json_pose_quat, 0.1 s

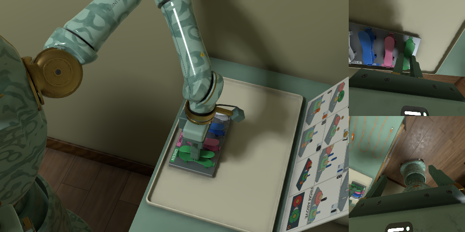R 449 17 277, 0 0 -100, 0 -100 0, 110. L 282 492 56, 8 -8 -99, 68 -73 12, 17. Base. Camera 881 111 1096, -54 29 -79, 48 88 0
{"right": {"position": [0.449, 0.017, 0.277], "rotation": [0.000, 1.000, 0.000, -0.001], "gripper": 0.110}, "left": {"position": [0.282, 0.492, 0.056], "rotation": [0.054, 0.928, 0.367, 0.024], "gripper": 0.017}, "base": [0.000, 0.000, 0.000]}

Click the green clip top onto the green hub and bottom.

{"right": {"rotation": [0.000, 1.000, 0.000, 0.000]}, "left": {"position": [0.282, 0.492, 0.053], "rotation": [0.099, 0.923, 0.369, 0.045], "gripper": 0.009}}
